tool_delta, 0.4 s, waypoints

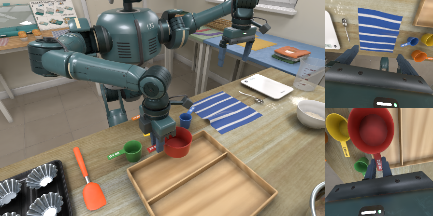R -19 412 371, -1 100 1, 54 1 -84, 17. L 271 285 687, 0 100 0, -91 0 -42, 110. Base. Camera 528, -1 60 80, 100 1 0

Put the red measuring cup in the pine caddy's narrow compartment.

R517533500499500500483 L500500500500500500500
